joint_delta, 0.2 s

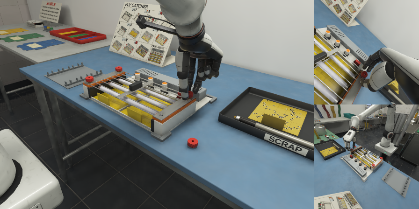R joints 26 8 113 27 40 -74, 594 -164 86, -2 -1 -100, 98 18 -2, 35, tips 21 39 176, 34 95 178, 9 95 178, -14 57 94, -31 56 85. Torso joints 416. Base. Camera 77 -471 380, 66 55 -50, 65 -76 1

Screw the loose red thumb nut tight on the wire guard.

R531549440514643273501t500501500i500499500m500500500r500499500l500500500 B500500500
